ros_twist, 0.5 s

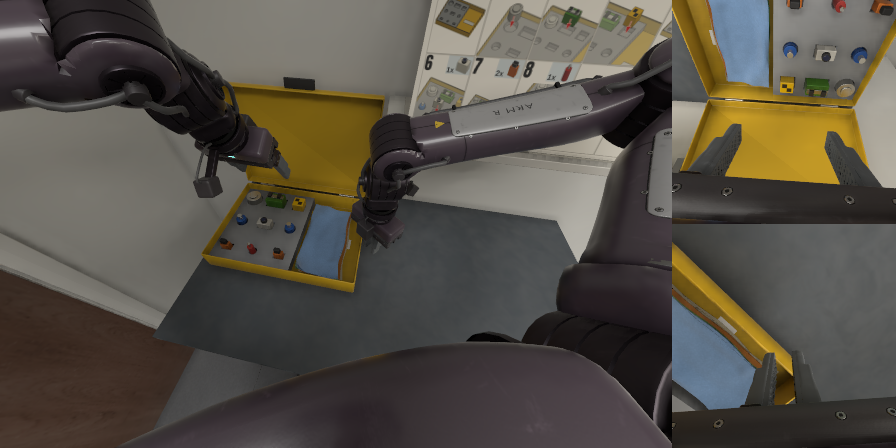R 394 -183 129, -1 -1 -100, -91 -42 1, 15. L 520 26 311, 44 -23 -87, 47 88 0, 84. Base. Head -15 52. Camera 128 -20 600, 59 -16 -79, -26 -97 0

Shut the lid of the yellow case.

right_twist: {linear: {x: -0.082, y: -0.103, z: -0.010}, angular: {x: 0.03, y: -0.02, z: -0.25}}
right_gripper: {position: 0.015}
left_twist: {linear: {x: 0.094, y: -0.057, z: 0.078}, angular: {x: -0.10, y: -0.17, z: 0.00}}
left_gripper: {position: 0.098}
cmd_vel: {linear: {x: 0.000, y: 0.000}, angular: {z: 0.000}}
head: {pan: 0.00, tilt: 0.00}
